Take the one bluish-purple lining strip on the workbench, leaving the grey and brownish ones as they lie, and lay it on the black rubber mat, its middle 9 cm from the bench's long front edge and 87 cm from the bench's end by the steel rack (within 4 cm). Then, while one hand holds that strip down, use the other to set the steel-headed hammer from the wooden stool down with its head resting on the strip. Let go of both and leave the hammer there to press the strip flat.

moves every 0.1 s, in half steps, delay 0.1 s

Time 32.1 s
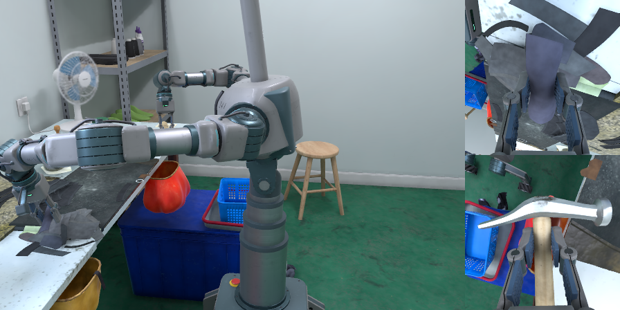C520 R438629644508594466403500477021e508581694 L379646499516595529403520487029e440574448

hold
hold
L511496541499516504500
L521496584496532509500
L525498601493538512500e470488558
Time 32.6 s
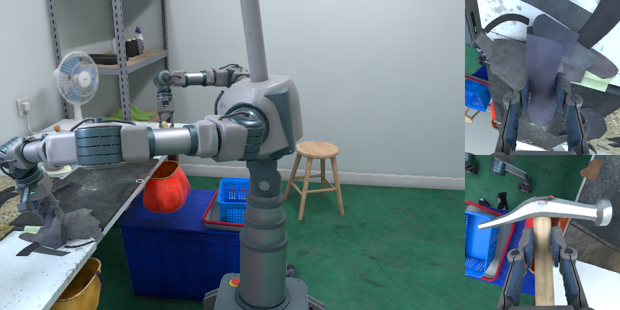C520 R438629644508594466403500477021e508581694 L380646505516595527402518495029e439574450

L525498601493536512500e470488564
L525496599494536510500e471490570
L525496599494536510500e474492573
L524498597495536512500e475494577
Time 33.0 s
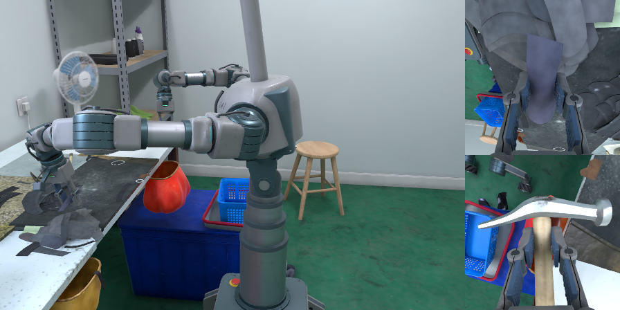C520 R438629644508594466403500477021e508581694 L385646528514597517403510521029e433571462

L524498597495536512500
L522496598494536510500
L524496597496536509500
L524498597497536511500e490500592
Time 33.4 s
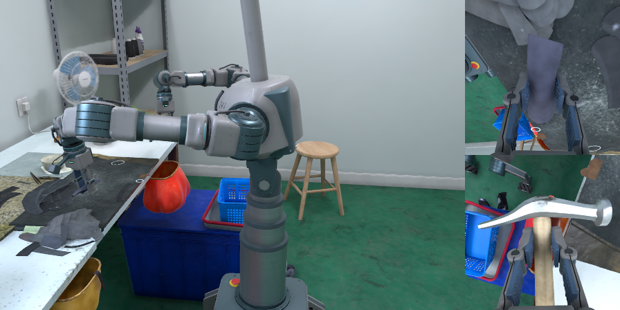C520 R438629644508594466403500477021e508581694 L389646550511599509412505547029e429570479

L522496598495536512500e496500599
L522496598495536512500e501504597
L524498595497534511500e506506598
L521506585496530509500
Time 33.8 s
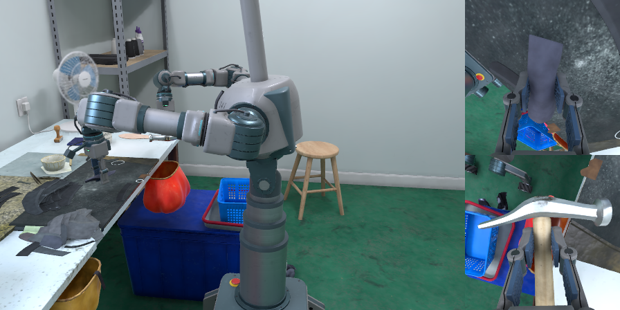C520 R438630644508594466403500477021e508581694 L393646572504600503428501569029e427570499

L517514572498524509500
L514530552500514506500
L509540535
L505538517
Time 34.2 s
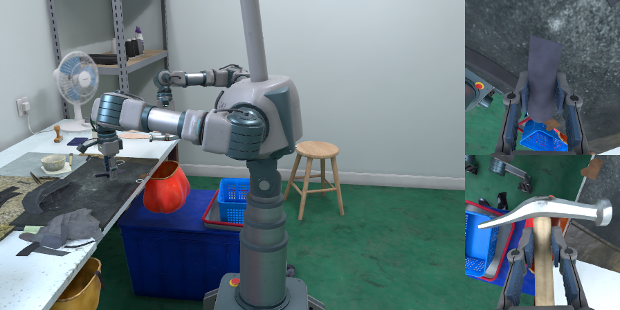C520 R438629644508594466403500477021e507581694 L396651587500600500439500579029e429574515

L503530503
L501514498
L503502497500500500539
hold
